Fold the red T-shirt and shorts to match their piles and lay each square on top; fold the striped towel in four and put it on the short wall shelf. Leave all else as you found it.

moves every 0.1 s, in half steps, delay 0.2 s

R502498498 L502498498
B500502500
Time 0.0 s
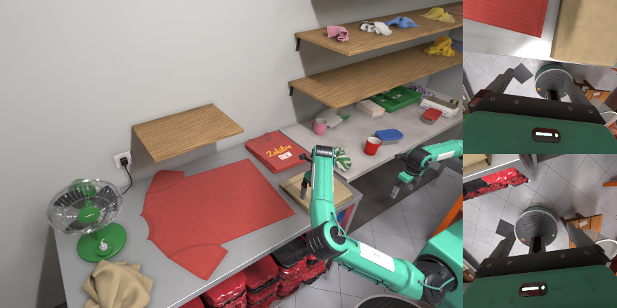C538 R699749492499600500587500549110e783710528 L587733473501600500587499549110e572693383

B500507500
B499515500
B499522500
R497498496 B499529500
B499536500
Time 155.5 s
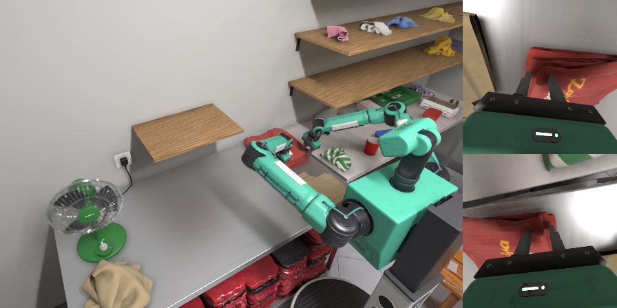C538 R609769596487597520552524418038e699681560 L565769568505595531447476581037e522682474

R516488471 L518488471
R517478469500500500503 L517478467502500500503e496476490
R517460467502500502500 L517460467502500502500
R515444469505500503503 L515446469503500504503
R514438473505500503500 L514440471505500503500
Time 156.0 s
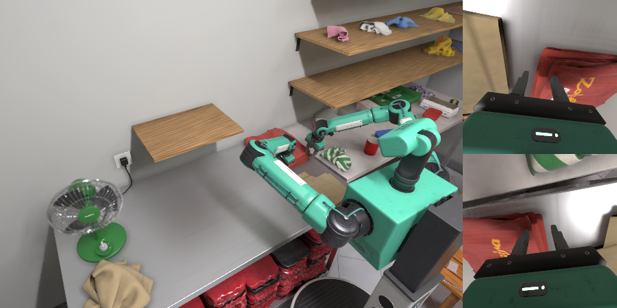C538 R613766589488598519553522418047e703677559 L569766561506595530447477582047e521678472

R511442478 L510444476
R506464485502500500500 L506464485
hold
L500500498500500500500
hold
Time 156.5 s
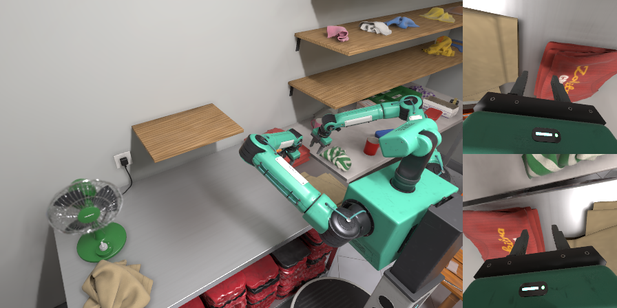C538 R616753583486597522552526419050e711670556 L572753555504594533447474581050e519668467

R502498498
hold
hold
L500498498
R500498498e496502499 Le504506501
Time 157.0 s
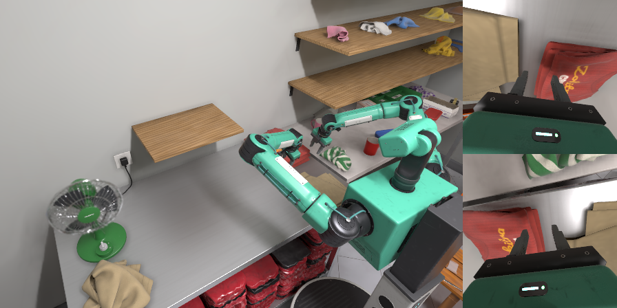C538 R616753583487597522552526419050e711670556 L572753555504594533447474581050e519668467

Re495506497 L500496498e504510499
R500496498e497514496 Le502516498
Re500516498 Le500518498
Re500520498 Le502520498
R500496498e501522496 Le501522496
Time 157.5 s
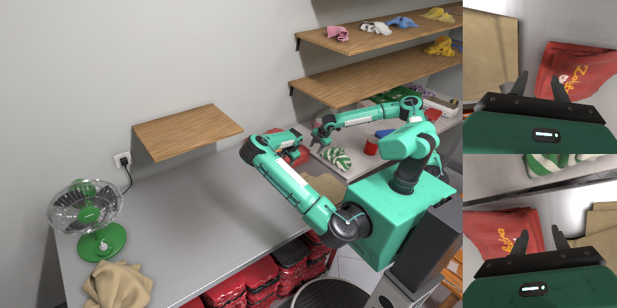C538 R616753583486597522552526419050e711671555 L572753555504594533448474581050e520669466

Re501526496 Le501526496
Re501526496 Le501526496
Re499526494 Le503526495
Re499528494 Le503530495
Re499528494 Le503530495
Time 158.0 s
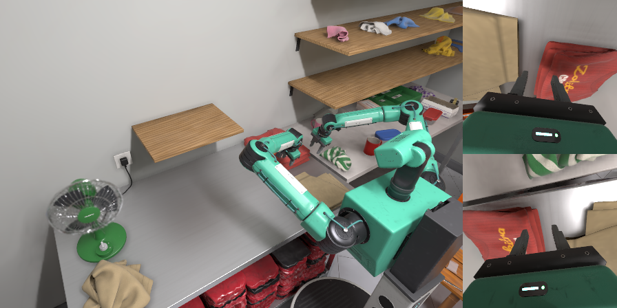C538 R616753583486597522552526419050e713678553 L572753555504594533448474581050e520675464

Re499528494 Le503530495
Re499530494 Le503530495
Re497530494 L500498498e503532495
Re497530494 Le504532497
R500498498e497530494 Le506530497
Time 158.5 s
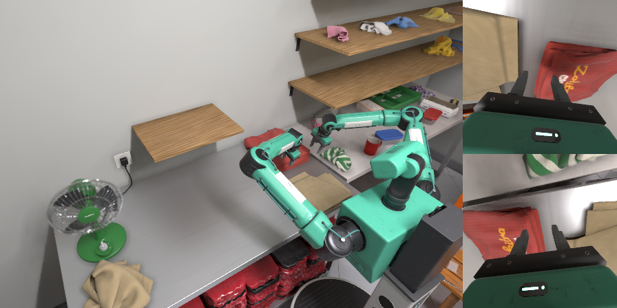C538 R616752583486597522552526419050e714684552 L572753555504594533447474581050e520681462

Re497530494 Le506530497
Re495526497 Le504528499
R498498498e495522497 L500500498e504524499
R500500498e494518499 Le504520499
Re496516499 Le504518501
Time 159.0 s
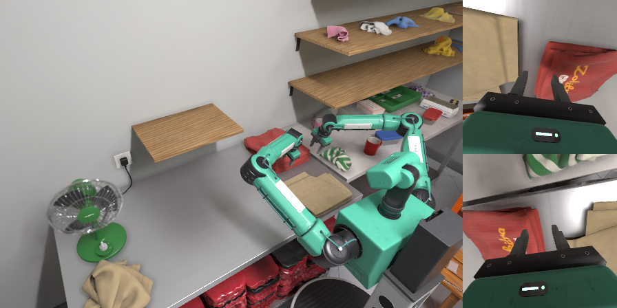C538 R616752583486597522552526419050e714691550 L572753555504594533447474581050e521688460

R500498498
Re494510501 Le503512504
hold
hold
hold
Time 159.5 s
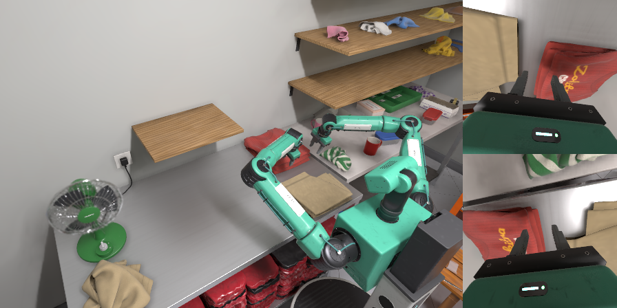C538 R616753583487597522552526419050e714694549 L572753555504594533447474581050e522692459

hold
R501508518509498507493 L475508508506504509493
R503516542516494514486 L449514521513508518486
R504518552521494517500 L437516526515508520500
R500516553523494517493 L440514528515508520493
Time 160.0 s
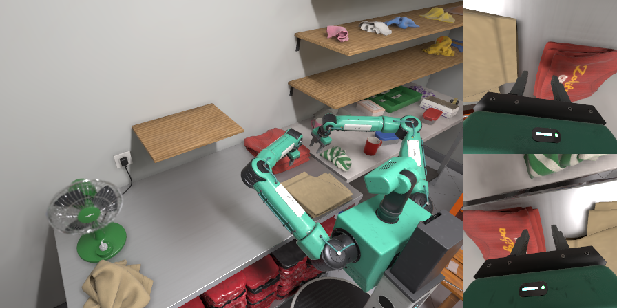C538 R616754586483595526552531421036e717696549 L569754557500593536450469581036e521692458

R499514553523494517500 L442512530516510522500
R497512553523494517493 L440512530516510522493
R495512556523492517500e515524506 L440510532515508520500
R493512556521492517495e511524506 L443510534515510520495
R491510554519492515500e507524507 L447510535517512516500
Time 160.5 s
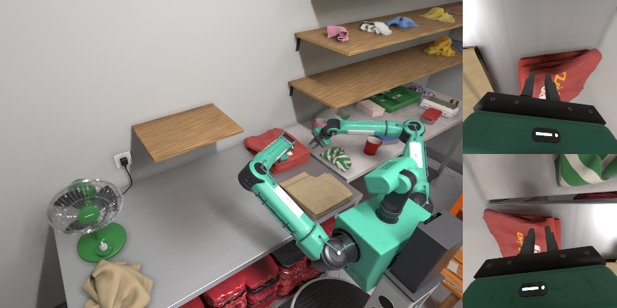C538 R616758601467584543550554432022e723703551 L552758566487586549465450579022e518695457

R488510553514490512495 L447510537516512512495
R487508555511490508500 L447510537513514506500
R487508557510488509497 L449508537513516504497e484530501
R485508555508488509500 L452506538512516502500
R485508555508488509500 L454504540512516502500
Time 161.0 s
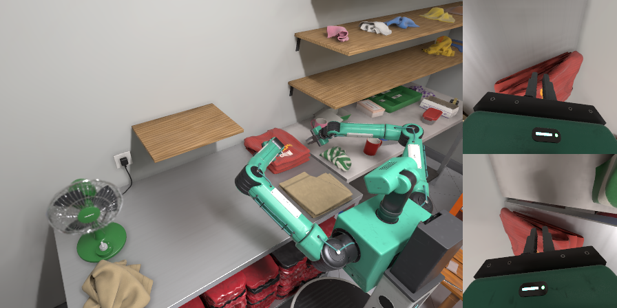C538 R613761617454574550549568445008e723709553 L538761576484578561480437575008e514701457

R481508556510486509500 L454508540514516502500
R477508556509486507492 L456510542514516502492
R476510551507488507500 L464510542512514502500
R477510544505490507500 L472512541511512502500
R478512540 L482512537508508501500
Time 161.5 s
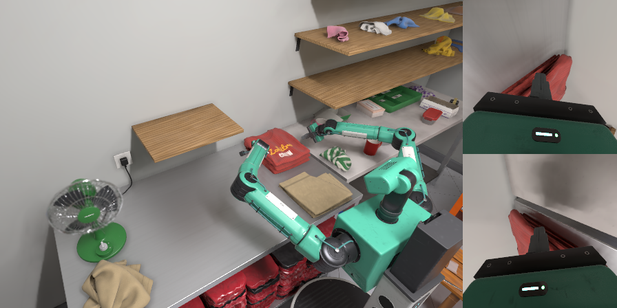C538 R609764632444567549550574455000e719716556 L527763586492570571491429570000e511709458

R479510536502496502500 L483512533
R479510532 L485512531504502499500
R480514530500498500500 L485514531504504501500
R480514530500498500500 L487518531
R481514531502496500500 L489518530502502500500
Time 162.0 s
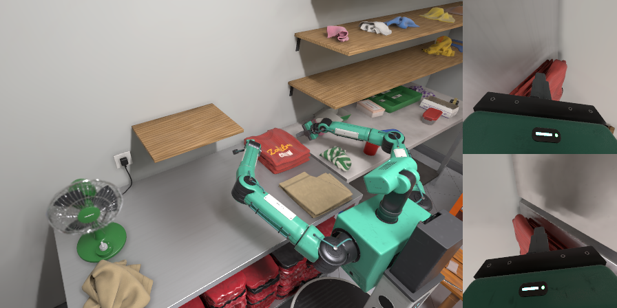C538 R602768644439564547550577460000e707725560 L520768598496566575497425566000e513720465

R480516530 L491518532502504500500
R482516525500498500500 L493518530504504499500
R488508516 L497512517
hold
hold
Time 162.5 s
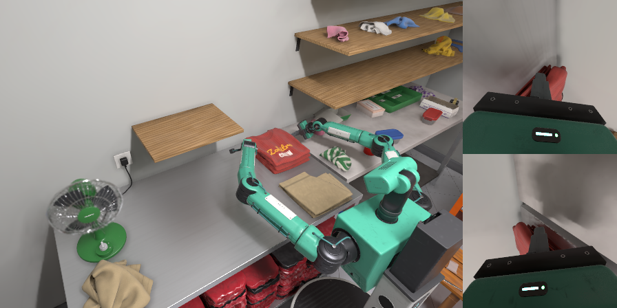C538 R597772652438564545552576461000e698731561 L517773606499565576499424565000e517728471

hold
R496502501 L499500504
R490506504 L498500511
R487506504 L500500514
R488502504 L502498514
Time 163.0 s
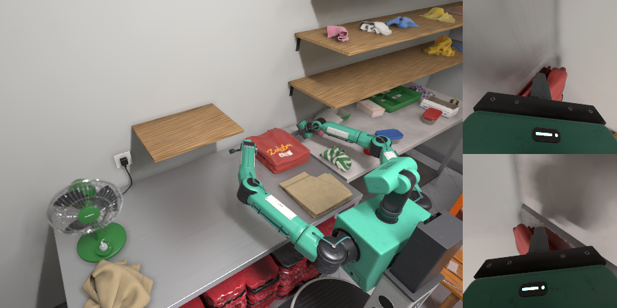C538 R596773653438564545552577462000e696733561 L517774608499564577499423564000e519729473

R488500500 L506498513
R486500498 L506496511
R485498496 L508496511
R485498496 L510498511
R485496494 L512498510
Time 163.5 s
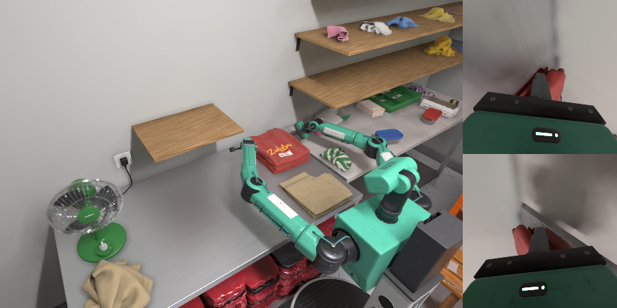C538 R593775654438564545552576461000e692734561 L518774612499564577499423564000e522731476

R483496493 L512498510
R485496492 L511498508
R485498492 L511498506
R484496490 L513498506
R484496490e479498495 L513498506
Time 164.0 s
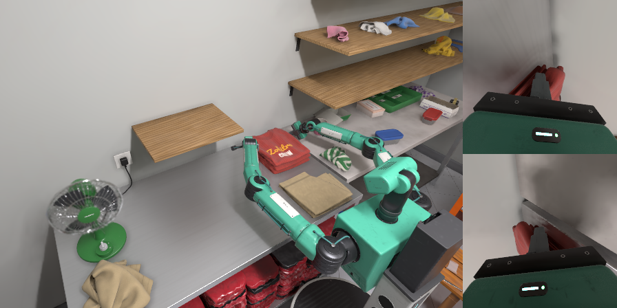C538 R588774653438564545552576461000e687734561 L520774615499564577499423564000e527732480

R482496487 L517498507
R475498484 L522498509
R471500482 L526502510500502500500
R466502479 L528502512
R464502478498494502500 L531504513
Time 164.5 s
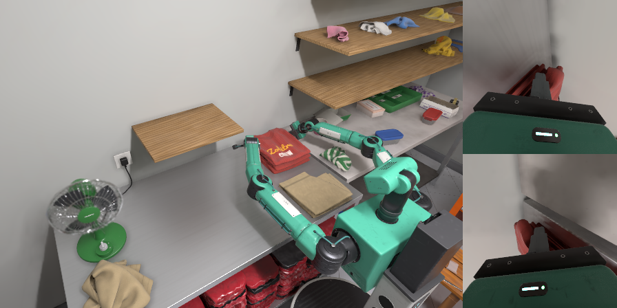C538 R587774653440564547551577461000e685732561 L521773617497564576499424564000e530732482

R461502474 L533504515
R459504472 L537504516
R461510472 L539506516
R462512476 L537506514
hold
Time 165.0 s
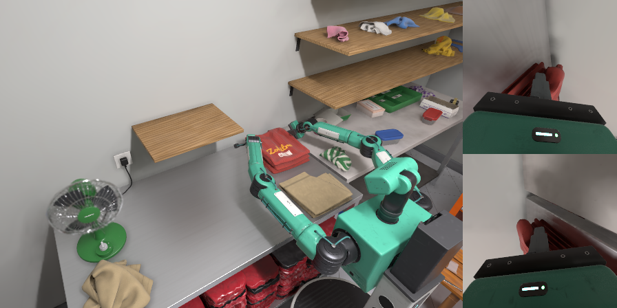C538 R584772652440564549551577462000e683731560 L523773619495565576500424565000e533732484

hold
hold
hold
hold
hold
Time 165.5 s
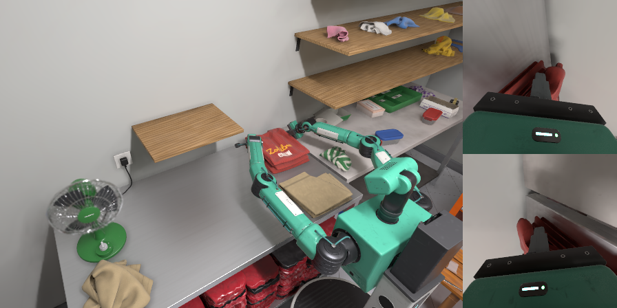C538 R583772652440564548551577462000e682731560 L524773619495565576500424565000e534733485

hold
hold
hold
hold
hold
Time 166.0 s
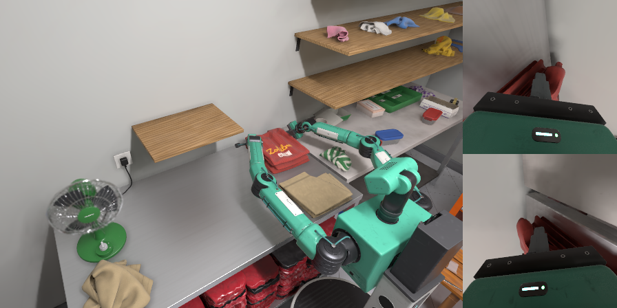C538 R582772652440564548551577462000e682731560 L524773620496564576500424565000e534733485

hold
hold
hold
hold
hold
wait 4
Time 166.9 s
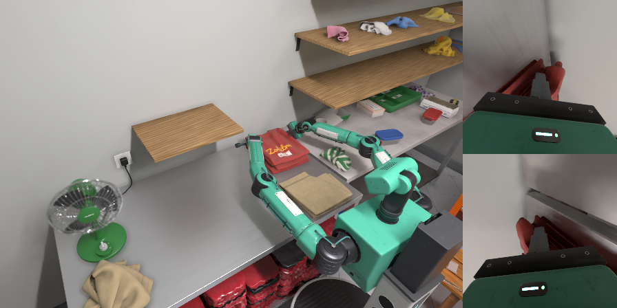C538 R582772651439564548551577462000e682731560 L525773620496564576500424564000e534733485

hold
hold
hold
hold
hold
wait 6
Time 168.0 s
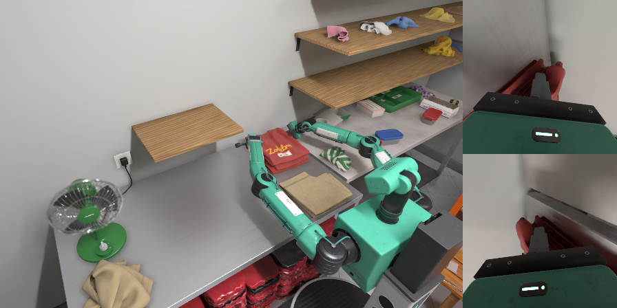C538 R582772651439564548551577462000e682732560 L525772620496564576500424564000e534733485

hold
hold
hold
hold
hold
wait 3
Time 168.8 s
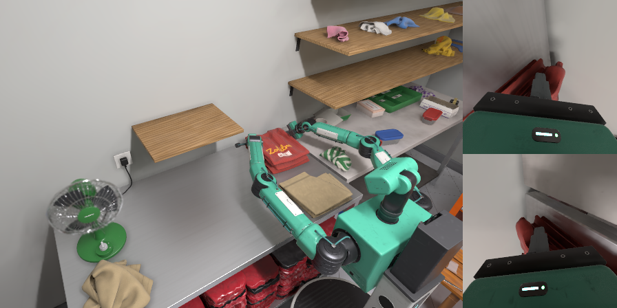C538 R582772651439564547551577462000e682732560 L525772620496564576500423564000e534733485

hold
hold
hold
hold
hold
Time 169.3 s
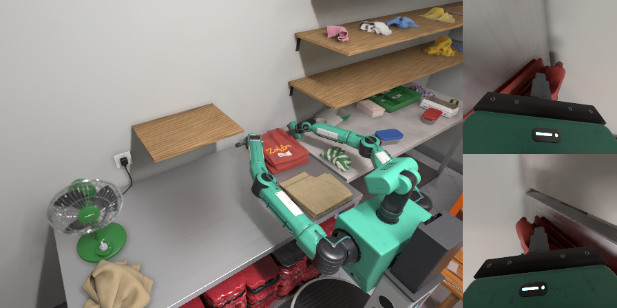C538 R582772651439564548551577462000e682732560 L525772620496564577500423564000e534733485

R486508486
R494506489 L501512494
R503502493 L496510488
R509504494 L491508483
R518500497 L487508480
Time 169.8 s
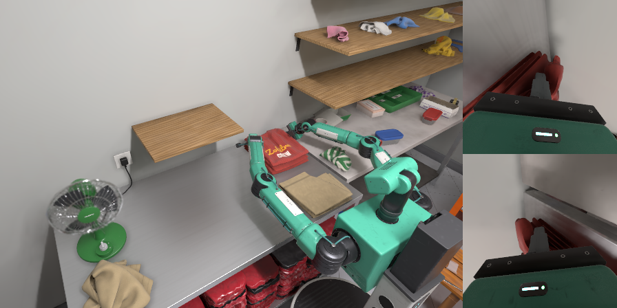C538 R581773651439564546552577462000e682732560 L526772620498564577499423564000e534733485

R522498498 L484506476
R522496498 L484508476
R520498497 L484508476
R520498497 L484508476
R519498495 L486508474e484498488
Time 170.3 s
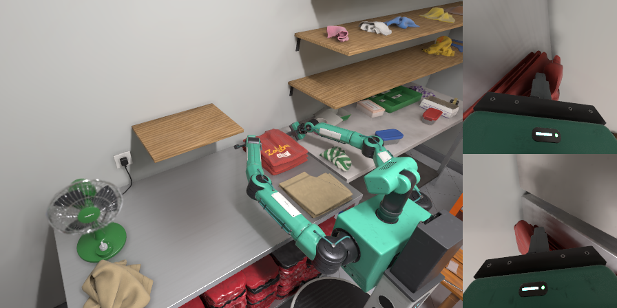C538 R586774651438564545552577462000e687732561 L524772616498563577499423563000e528732481

R521498494 L488508474e484498488
R523498494 L485508472e484498486
R525498492 L485508468e481494483
R527496490 L486508466e478494479
R528494487 L490506463
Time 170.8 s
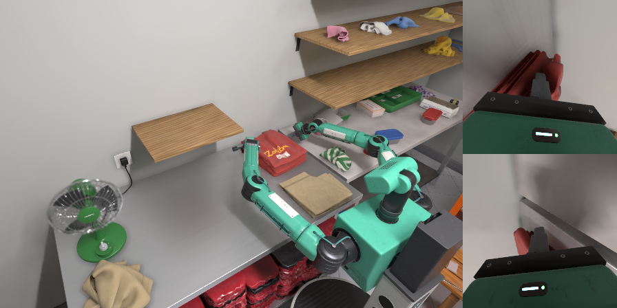C538 R593774650438564545552577462000e695731561 L521772610498563577499422563000e521728475

R528494485 L492504461
R528494483 L492504463
R525492482 L494502462
R525492482 L496500462
R525494480 L498498462
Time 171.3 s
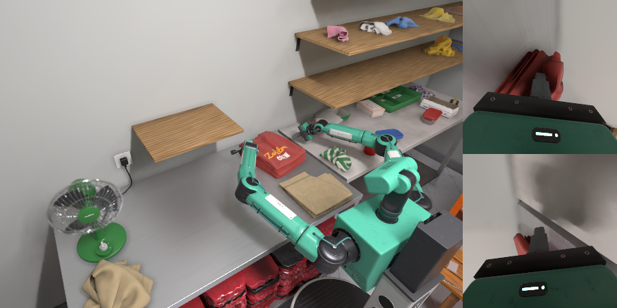C538 R600773647438564545552577462000e703729561 L519772603498563577499423563000e516725469

R523494480 L498498466
R514496488 L498498478
hold
R500498498
hold
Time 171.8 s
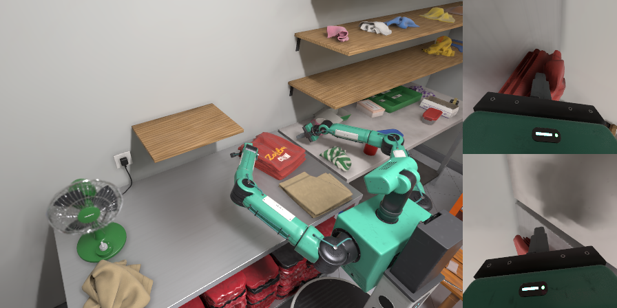C538 R605772644438564545552577462000e711727560 L519772596498564577499423564000e511721462

hold
L499502496
L500506498
L500508502
L501508508
L502506514
R500500498 L503506516
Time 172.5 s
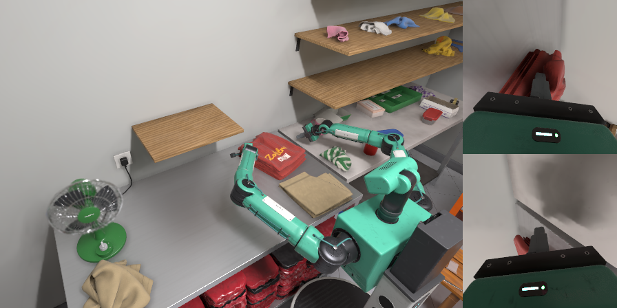C538 R605772643438564545552577462000e711727560 L519772596498564577499423564000e511721462

L505506517
L505506517
L505506517
L505506515
L505506515
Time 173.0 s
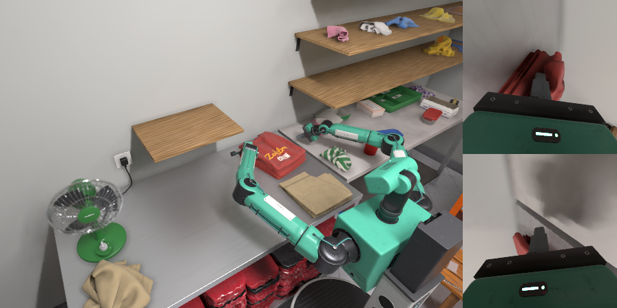C538 R605772643438564545552577462000e711727560 L519772600498564577499423564000e513723466

L503506518
L503506518
L503506518
L505506515
L505506515
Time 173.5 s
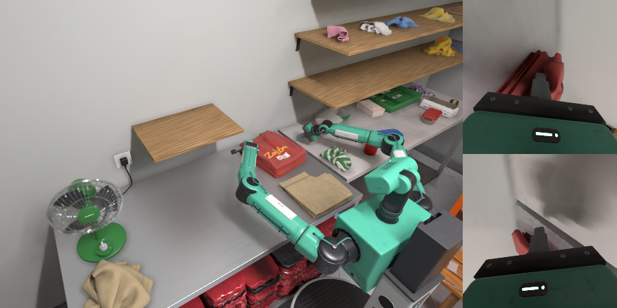C538 R605772643438564545552577462000e711727560 L520772605498564577499423564000e517725470

L504506512
hold
hold
L505506507
L508506513
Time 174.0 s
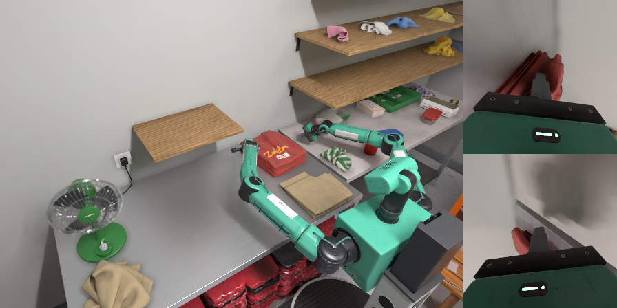C538 R605772643438564545552577462000e711727560 L520772608498564577499423564000e519727473

L510506515
L510506515
L510506515
L510506515
L510506513
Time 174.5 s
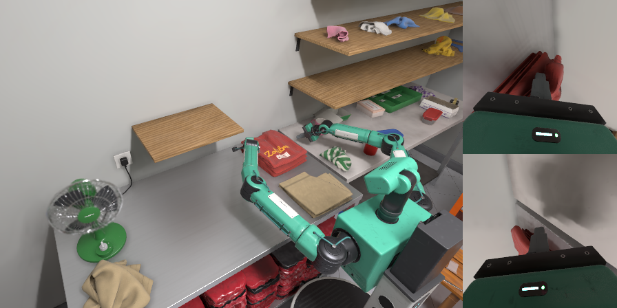C538 R605772643438564545552577462000e711727560 L521772611498564577499423564000e522728476

L510506513
L510506513
L510506513
L510506515
L510506513
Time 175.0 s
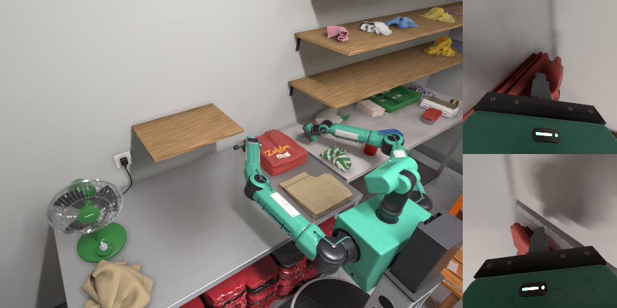C538 R605772643438564545552577462000e711727560 L523772615498564577499423564000e527730480

L507508507
hold
hold
hold
L504502499
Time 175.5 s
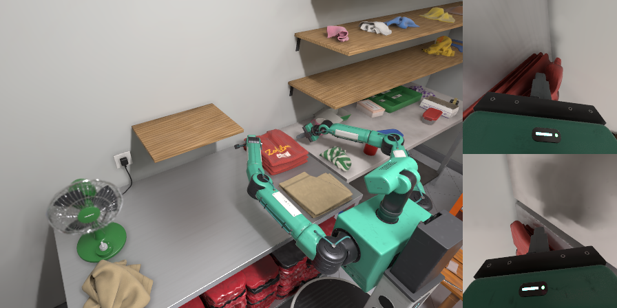C538 R605772643438564545552577462000e711727560 L524772617498564577499423564000e529731482

L504498499
L504492499
L503488495
L500486490
L495486485
L493490483
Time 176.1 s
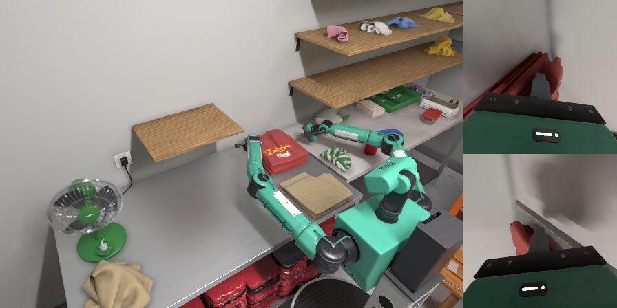C538 R605772644438564545552577462000e711727560 L525771617498564577499423564000e529730481

L491492481
L491494481
L493494481
L493496481
L493494479
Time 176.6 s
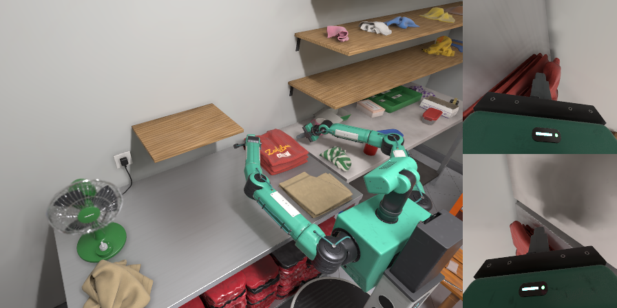C538 R605772644438564545552577462000e711727560 L523769613498564577499423564000e524727477

L493494479
L492492477
L492492477
L492490473
L494490473
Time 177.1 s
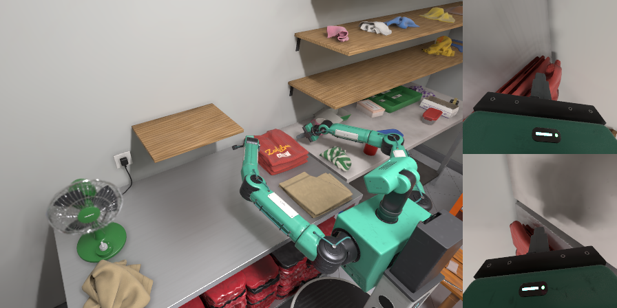C538 R605772644438564545552577462000e711727560 L521768608498564577499423564000e519725473

L492488473
L494488473
L494488473
L494488473e489486484
L494488475e490490485
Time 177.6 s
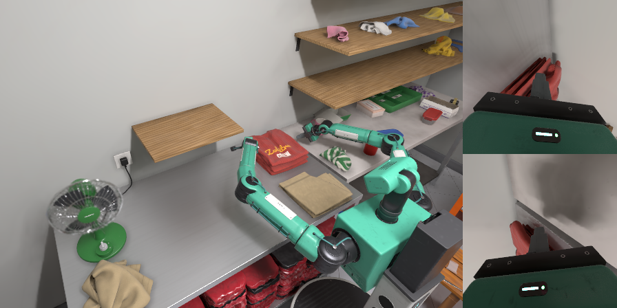C538 R605772644438564545552577462000e711727560 L519766603498564577499423564000e515722468

L497492482e495496493
Le500504502
hold
hold
R510494474503502495510e509474494 L510496464497496505510
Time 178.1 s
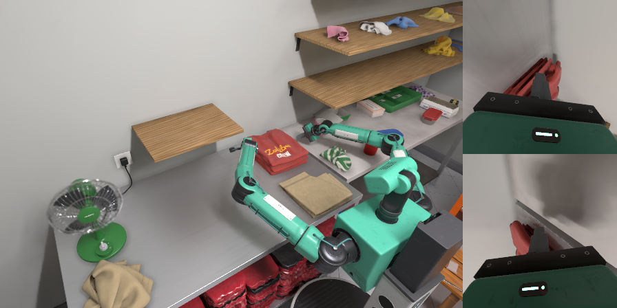C538 R605772644438564545552577462000e711727560 L518764598498564577499423564000e512719463

R520488448507504491513e528454487 L519494432491492510513
R525480431509506490500 L523488415491490510500
R523484427507506491506 L521490416491490510506
R520486426505504491500 L517492420491492510500
R520486424504504489506 L518492422489492508506
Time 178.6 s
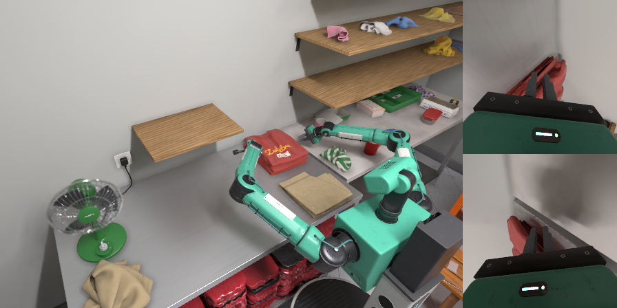C538 R609770633443565550555576464019e719717556 L522763585490567573500426568019e509707454

R520484422500502486500 L518492422487494506500
R522484421497502482506 L518490422483498507506
R519484420495500481500e508468487 L516490424479500506500e499470470
R517486418493498481505e504466487 L516490426478502504505e500472474
R515484419493498481500e502468488 L515490429478502502500e498478474
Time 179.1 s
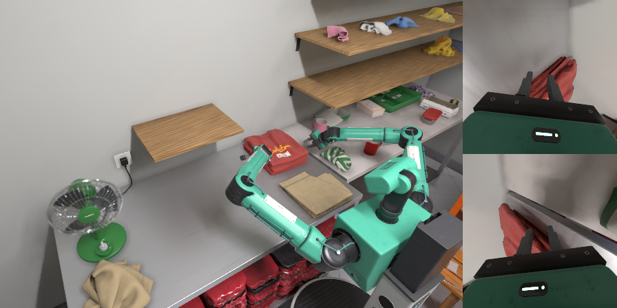C538 R614766613453571552562569463031e727709552 L526761564482574564502435576031e507698443

R515484419493500481505e498470488 L513490431478502502505e498480476
R515484419493500483500e496472488 L513490431480500503500
R513484419493498483505e496470488 L513488433482500503505
R513482419493498485500 L514486435482502503500
R513482419493500485504 L512486435482502503504
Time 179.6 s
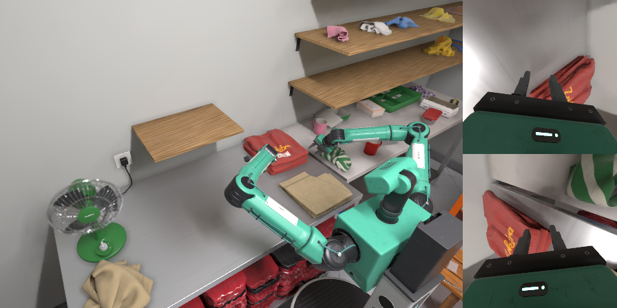C538 R619763591465580548573556460046e728701548 L530759546480584550504450586046e506692434

R513484419495500485500 L510488436484500503500
R512484423496498487500 L510488440484500503500
R508490450496498490500 L506490463
R503496483497500496500e491488497 L504496487
hold
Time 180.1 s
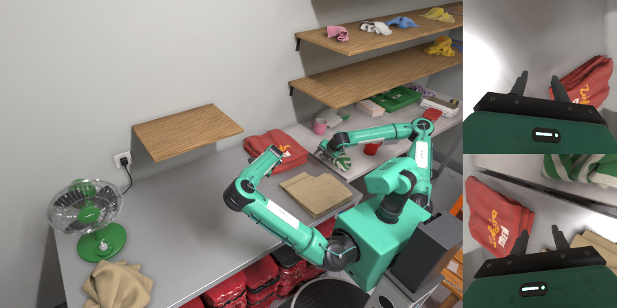C538 R622759571475586545579545459050e727695545 L533756530479590538506463593050e505689427

R500498500
hold
hold
R500498498 B500501500
B499506500
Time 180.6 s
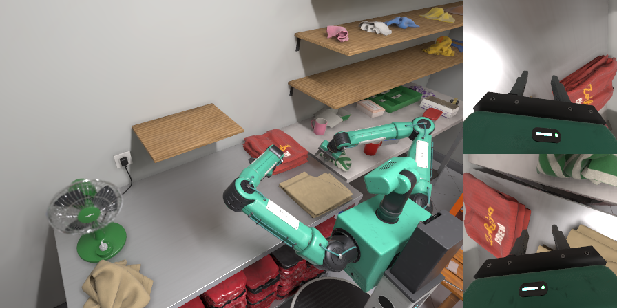C538 R622759570476587544580544458050e727694545 L533756530479590537506463593050e505689427

B498514500
B496522499
B495529499
B494536500
B493542500
